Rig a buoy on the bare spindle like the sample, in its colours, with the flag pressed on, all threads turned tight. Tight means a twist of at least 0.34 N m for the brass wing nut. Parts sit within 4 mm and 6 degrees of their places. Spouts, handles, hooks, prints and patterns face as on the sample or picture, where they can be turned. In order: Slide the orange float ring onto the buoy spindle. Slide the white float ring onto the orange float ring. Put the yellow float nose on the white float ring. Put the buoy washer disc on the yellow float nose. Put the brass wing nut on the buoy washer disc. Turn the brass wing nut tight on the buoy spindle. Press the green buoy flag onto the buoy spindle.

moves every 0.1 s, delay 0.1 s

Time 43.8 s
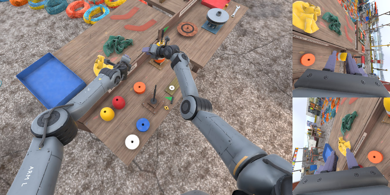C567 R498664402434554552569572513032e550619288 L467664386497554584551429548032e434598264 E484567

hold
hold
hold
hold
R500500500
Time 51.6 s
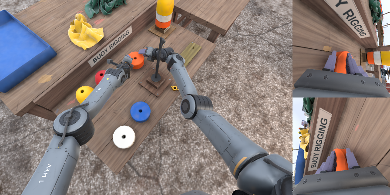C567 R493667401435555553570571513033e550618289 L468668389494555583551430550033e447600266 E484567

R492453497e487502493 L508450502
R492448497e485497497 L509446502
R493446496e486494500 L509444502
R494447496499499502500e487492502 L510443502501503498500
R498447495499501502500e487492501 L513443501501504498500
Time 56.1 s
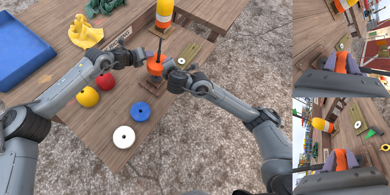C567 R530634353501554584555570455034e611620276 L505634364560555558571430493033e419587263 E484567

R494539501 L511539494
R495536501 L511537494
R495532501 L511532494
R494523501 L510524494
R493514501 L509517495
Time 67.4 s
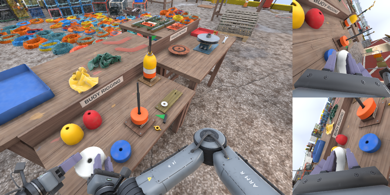C546 R458631296463539584573569501033e557606295 L433631297541538583572431495033e368584176 E484546

R505460532 L518461532500503498500e500502534
R506462534 L519463533e502500539
R506462535501499503500 L520463534500503498500e503499540
R507463535 L520463534
R507464535 L521465535500503498500
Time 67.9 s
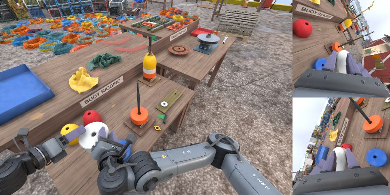C546 R463611314464538585573568500033e567612294 L438611315542538582572431494033e369584194 E484546

R509465536501499502500 L522467536
R511467537 L524468536500504498500
R514471538501500503500 L527471537
R516473539 L529474539
R519476539501499502500 L532477539
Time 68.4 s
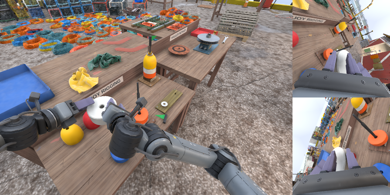C546 R471594334465538585573569499033e566622288 L446593336544538581572431493033e375581217 E484546

R521481539501499502500 L534481539500503498500
R523486540501500502500 L536486539
R526490540 L538490539501503498500e532491538
R527494539e495508493 L540493538501503498500
R528497537501500502500e493508495 L540496537500503498500
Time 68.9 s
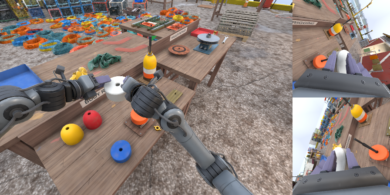C546 R485585356466538586572569498033e562628283 L460585358545538581572431492033e390577240 E484546

R526498535 L539497535
R523496532 L535496531
R515497524501499501500 L528497522
R508498515 L521498514500503498500
R502498506 L514499506
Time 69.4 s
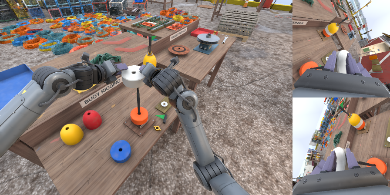C546 R500584375467538586572569497033e559628282 L475583377546538580572431491033e409572255 E484546

L510499500
hold
hold
R496504500499499502500 L509504499499501499500
R497510500498499502500 L510510498497502499500
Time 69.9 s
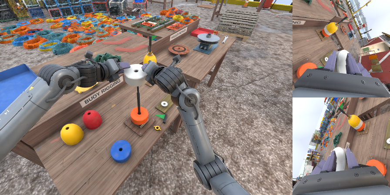C546 R502583376467538586572569497033e559628282 L477583379547538580571431491033e411572257 E484546

R497513499498499501500 L510514498497502498500
R496514499 L509515498
R496516500 L509516498
R496518500 L509519498
R495526499 L508526498
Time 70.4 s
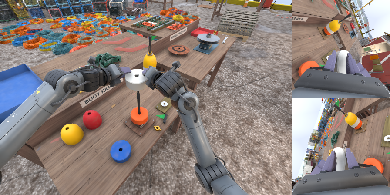C546 R502591376468541585572569494033e561631280 L477591379547540579571430493033e412575257 E484546

R495533499e516513487 L508534498
R495538499 L508538498
R495540499 L508540498
R495541499 L508541498
R495541499 L509541498
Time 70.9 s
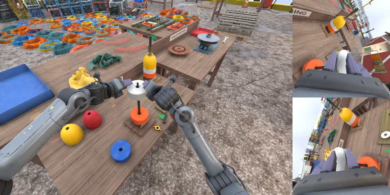C546 R502610376468541585572569494033e572637275 L477610379547540579571430493033e412585256 E484546

R495541499e512510488 L508542498
R495541499e508509487 L508541498
R494541499e508507489 L508541498
R495540499e506506490 L509541498
R495538499 L509539498
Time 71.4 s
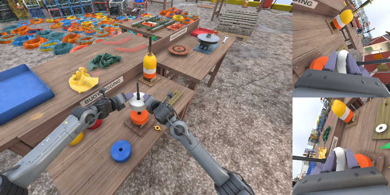C546 R502633376468541585572569494033e580641269 L477633379547540579571430493033e414597255 E484546

R494535499 L508536498
R494527499 L508528498
R494517499 L509517498
R494510500 L509510499
R494506500 L509506499
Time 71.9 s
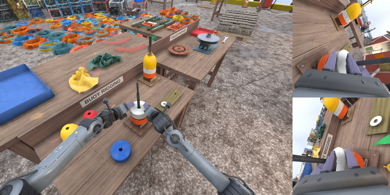C546 R503650376468541585572569494033e582643265 L477650378547540579572430493033e419605254 E484546

R495502499 L509503498
hold
R494498499
L508500499
hold
